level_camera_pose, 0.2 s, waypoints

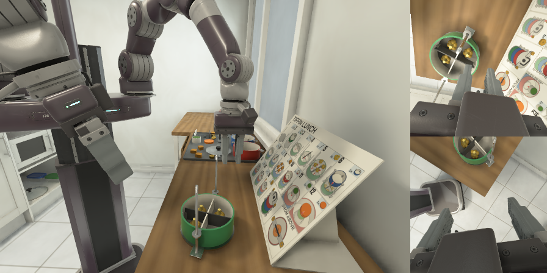R -154 130 275, 28 93 23, 64 0 -77, 94. L 72 201 449, 0 100 0, 100 0 3, 24. Base. Camera 1250, 0 30 95, 100 -1 0
R461532319528593523564500423094 L518550362500600500600500503024 B500500500

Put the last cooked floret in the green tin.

R462532319528593523564500423094 L522552374500600500599500489025
